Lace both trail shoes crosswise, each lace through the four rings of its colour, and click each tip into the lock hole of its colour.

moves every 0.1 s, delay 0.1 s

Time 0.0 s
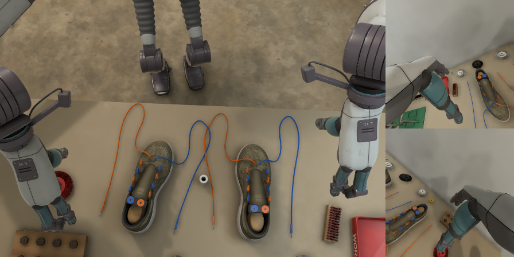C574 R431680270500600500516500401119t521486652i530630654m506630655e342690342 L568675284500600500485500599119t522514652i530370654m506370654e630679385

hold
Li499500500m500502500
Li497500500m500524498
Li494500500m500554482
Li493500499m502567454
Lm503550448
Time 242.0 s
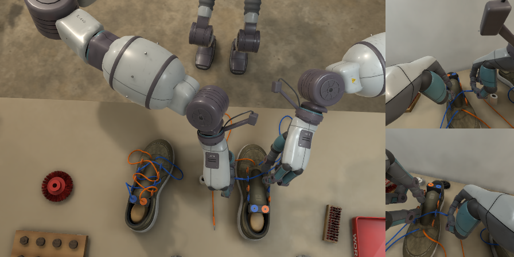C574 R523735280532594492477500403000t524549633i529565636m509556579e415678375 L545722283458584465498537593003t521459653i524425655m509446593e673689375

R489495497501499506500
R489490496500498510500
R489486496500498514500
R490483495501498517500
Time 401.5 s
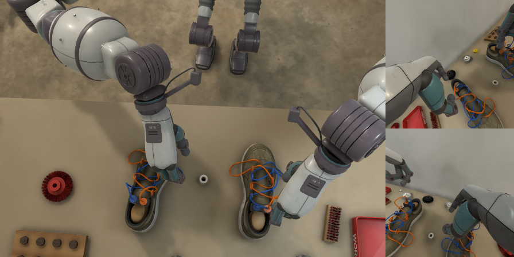C574 R490698286530594483485487402027t521525653i522591655m509554593e394694391 L547697269493600505539498592029t524476635i524407636m509446593e650670359

R462487522503500504500 L510490525498492505500
R462488523503500504500 L510489525498492505500
R462488523503500504500 L510490525498493506500
R463488522502500504500 L510490524498493505500
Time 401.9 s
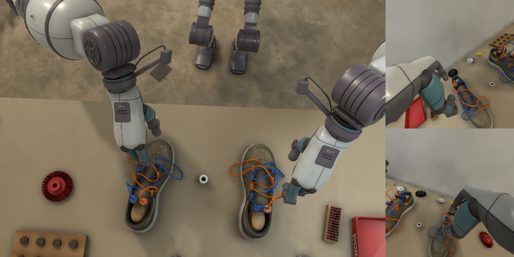C574 R475693294525596485485489402030t521523653i522593655m509554593e385691402 L551693278486599501528503596030t524477635i524407636m509446593e661670367

R469489518502500503500 L508491520499493504500e516499515
R477493513502501502500 L505493515499495503500e510496511
R486497507 L504497508500498502500
R494499503501500501500 L502500503
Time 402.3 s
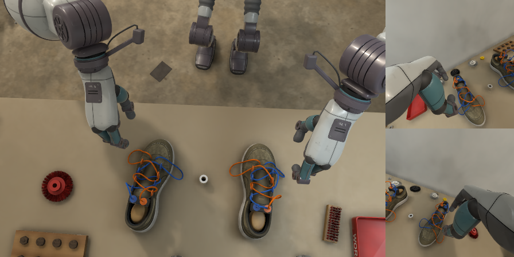C574 R460688304520597488485491402030t521523653i522593655m509554593e379689411 L555688288479598495517509598030t524477635i524407636m509446593e668670374

hold
R501500499
hold
L500500500
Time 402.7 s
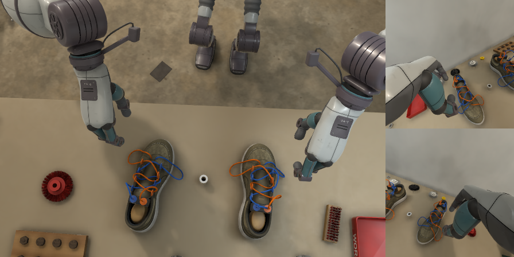C574 R458688305520597488485491402030t521523653i522593655m509554593e379689412 L555688289478597495517509598030t524477635i524407636m509446593e669670375

hold
hold
hold
hold
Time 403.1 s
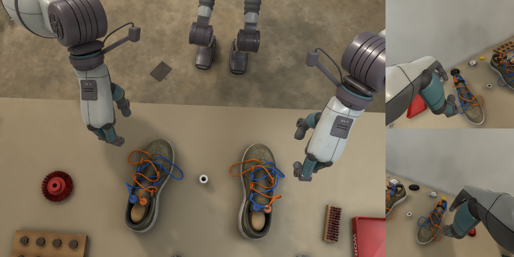C574 R458688305519597488485491402030t521523653i522593655m509554593e379689412 L555688289478597495517508598030t524477635i524407636m509446593e669670375

hold
hold
hold
hold
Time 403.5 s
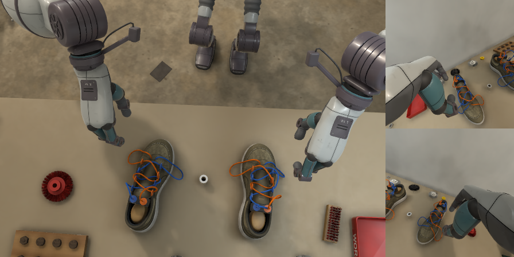C574 R458688305519597488485491402030t521523653i522593655m509554593e379689412 L555688289478597495517508598030t524477635i524407636m509446593e669670375

done
